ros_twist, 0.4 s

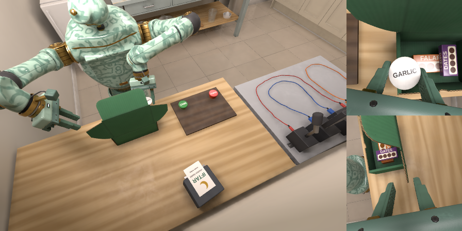R 630 -189 259, 5 43 -90, 100 1 6, 34. L 553 85 137, 43 -10 -90, -23 -97 0, 49. Base. Camera 1039 37 752, -50 18 -84, 38 92 -3

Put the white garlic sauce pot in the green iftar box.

right_twist: {linear: {x: 0.001, y: -0.001, z: -0.034}, angular: {x: -0.01, y: 0.01, z: -0.01}}
right_gripper: {position: 0.034}
left_twist: {linear: {x: -0.005, y: -0.139, z: -0.018}, angular: {x: 0.00, y: 0.01, z: -0.14}}
left_gripper: {position: 0.047}
cmd_vel: {linear: {x: 0.000, y: 0.000}, angular: {z: 0.000}}
